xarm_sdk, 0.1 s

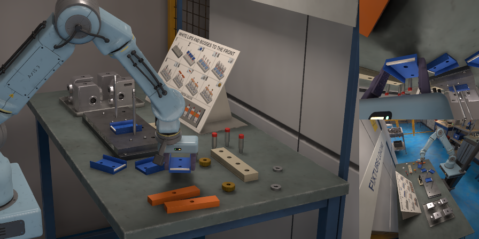R 533 -95 50, 11 21 -97, -90 44 0, 58. Base. Camera -53 -1456 707, 39 86 -33, 91 -41 0
arm.set_servo_cartesian([533.5, -95.2, 49.9, -179.9, 13.9, -116.2])
arm.set_gripper_position(689)
base.move(0.0, 0.0, 0.0)

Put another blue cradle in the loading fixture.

arm.set_servo_cartesian([528.6, -51.5, 61.7, -179.8, 13.9, -124.6])
arm.set_gripper_position(580)
